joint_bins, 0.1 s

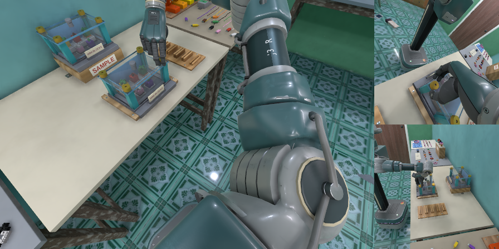R joints 113 45 -123 57 143 -107 -124, 537 -309 120, 0 1 -100, -69 72 1, 32, tips 15 23 124, 24 70 125, 7 70 125, -10 41 64, -22 39 59. Torso joints 526. Base. Head -41 57. Camera 107 -50 454, 41 -36 -84, -65 -76 0

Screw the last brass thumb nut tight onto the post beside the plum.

128 127 129 128 125 126 123 84 128 128 128 128 128 128 128 128 128 128 128 128 128 128 128 128 128 128 128 128 128
